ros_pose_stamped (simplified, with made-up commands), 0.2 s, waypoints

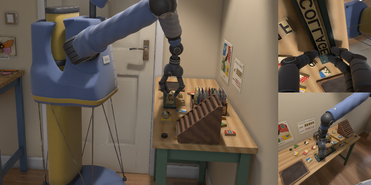R 520 36 863, -8 17 -98, -98 17 11, 32, tips 0 -30 177, 15 28 178, -15 21 178. Base. Camera 824 -1874 1414, -24 93 -28, 97 26 3
pose: {position: {x: 0.5202, y: 0.0358, z: 0.8625}, orientation: {x: -0.640, y: 0.763, z: 0.090, w: 0.022}}
gripper: {position: 0.0322}
thumb: {thumb_x: 0.0000, thumb_y: -0.0303, thumb_z: 0.1766}
index: {index_x: 0.0152, index_y: 0.0283, index_z: 0.1782}
middle: {middle_x: -0.0152, middle_y: 0.0205, middle_z: 0.1781}
base: {forward: 0.0000, left: 0.0000, turn_left: 0.000}

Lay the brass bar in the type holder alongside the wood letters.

pose: {position: {x: 0.5251, y: 0.0289, z: 0.8961}, orientation: {x: -0.640, y: 0.763, z: 0.090, w: 0.023}}
gripper: {position: 0.0264}
thumb: {thumb_x: 0.0000, thumb_y: -0.0261, thumb_z: 0.1766}
index: {index_x: 0.0152, index_y: 0.0245, index_z: 0.1783}
middle: {middle_x: -0.0152, middle_y: 0.0173, middle_z: 0.1776}
base: {forward: 0.0001, left: 0.0002, turn_left: 0.000}
